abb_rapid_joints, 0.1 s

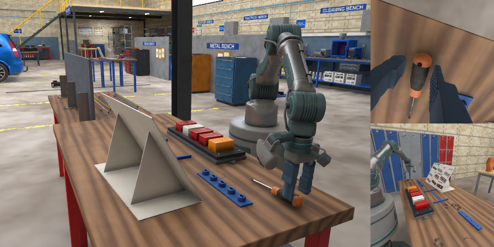R joints -54 53 68 -3 62 149, 441 539 900, 0 -8 -100, 100 -5 1, 46. Torso joints 173. Base. Camera 1087 1058 1301, -50 -83 -25, -86 51 1
MoveAbsJ [-53.8,53.2,68.0,-3.4,62.4,148.6], vmax, fine, tool0;
g_MoveTo 46.2;
Set_torso [173.1];
Set_base [0.0,0.0,0.0];

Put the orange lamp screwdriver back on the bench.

MoveAbsJ [-53.5,49.2,67.2,-2.5,66.4,147.7], vmax, fine, tool0;
Set_base [0.0,0.1,0.0];
